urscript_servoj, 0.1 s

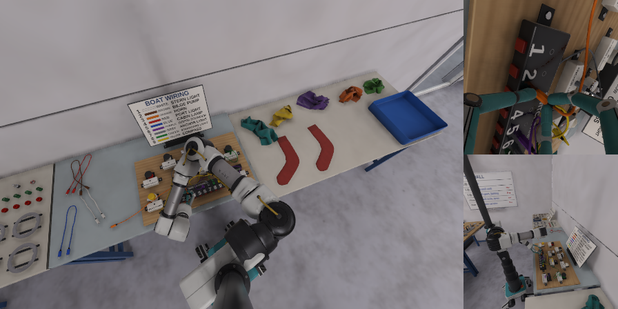R joints 87 -4 -123 111 -131 103 -26, 421 -7 47, 66 -34 -67, 57 -36 74, 17, tips 0 -13 200, 7 13 200, -8 14 199. Torso joints 450. Base. Camera 27 -40 1104, 38 -27 -88, -59 -81 0
servoj([1.5098, -0.0670, -2.1421, 1.9334, -2.2886, 1.7986, -0.4476])
rq_move(231)
set_thumb([0.000, -0.013, 0.200])
set_index([0.007, 0.013, 0.200])
set_middle([-0.008, 0.014, 0.199])
set_torso([0.450])
set_base([0.000, 0.000, 0.0000])

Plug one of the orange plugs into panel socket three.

servoj([1.5116, -0.0524, -2.1432, 1.9318, -2.2870, 1.7741, -0.4600])
rq_move(252)
set_index([0.000, 0.003, 0.197])
set_middle([-0.003, 0.005, 0.198])
set_base([0.000, 0.000, 0.0001])
